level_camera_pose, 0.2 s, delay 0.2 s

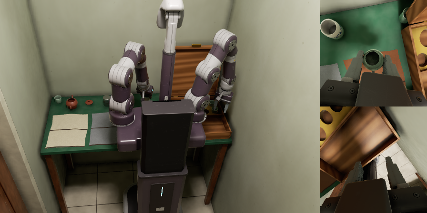R 418 1139 1298, -1 100 -1, 92 1 -39, 51. L -16 1205 1469, 11 88 46, 97 2 -26, 44. Base. Camera 1350, 4 66 75, 100 -6 0
R605785575499600499592501461051 L496801617511588546597502474044 B500500500

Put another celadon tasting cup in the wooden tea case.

L522801617522588542588501452041
